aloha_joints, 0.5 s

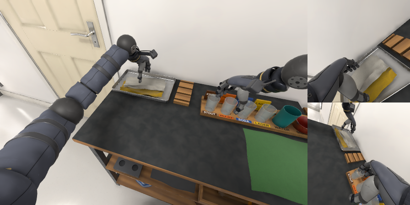R joints 81 65 -70 120 75 -68 29, 508 -215 164, 3 2 -100, 88 47 3, 74, tips 15 3 124, 21 91 126, 4 92 125, -12 92 122, -27 90 109. L joints 67 17 -43 67 40 -77 17, 722 132 107, 0 0 -100, -97 24 0, 84, tips 15 3 124, 21 -96 125, 4 -97 125, -13 -97 121, -28 -96 107. Torso joints 607. Base. Head 7 46. Camera 130 10 519, 69 8 -72, 12 -99 0
[1.162, 0.304, -0.756, 1.166, 0.700, -1.353, 0.289, 0.88, 0.015, 0.003, 0.124, 0.021, -0.096, 0.125, 0.004, -0.097, 0.125, -0.013, -0.097, 0.121, -0.028, -0.096, 0.107, 1.416, 1.132, -1.223, 2.095, 1.306, -1.179, 0.500, 0.77, 0.015, 0.003, 0.124, 0.021, 0.091, 0.126, 0.004, 0.092, 0.125, -0.012, 0.092, 0.122, -0.027, 0.090, 0.109, 0.607, 0.000, 0.000, 0.000, 0.121, 0.799]

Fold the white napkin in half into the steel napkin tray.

[1.155, 0.324, -0.748, 1.185, 0.698, -1.362, 0.299, 0.88, 0.015, 0.003, 0.124, 0.021, -0.095, 0.125, 0.004, -0.096, 0.125, -0.013, -0.097, 0.122, -0.028, -0.097, 0.106, 1.411, 1.154, -1.219, 2.102, 1.311, -1.176, 0.494, 0.77, 0.015, 0.003, 0.124, 0.021, 0.091, 0.125, 0.004, 0.091, 0.125, -0.012, 0.092, 0.122, -0.028, 0.093, 0.107, 0.607, 0.000, 0.000, -0.023, 0.121, 0.799]
